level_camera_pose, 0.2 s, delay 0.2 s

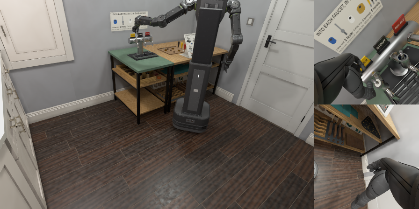R 841 794 1999, 16 98 -11, 11 9 99, 81, tips 13 -10 103, 18 89 104, 3 90 105, -10 90 102, -24 88 86. L -215 479 2220, -1 100 2, 46 2 -89, 19, tips 13 -18 91, 14 -62 92, 5 -37 62, -9 -34 55, -18 -33 50. Base. Camera 1515, 3 55 84, 100 -5 0
R710698750516598489511509599081t500500500i500500500m500500500r500500500l500500500 L446620805499600502546502411019t500500500i500500500m500500500r500500500l500500500 B500500500

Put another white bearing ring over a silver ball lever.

L460617820500600502517503402019i500499500l500500499
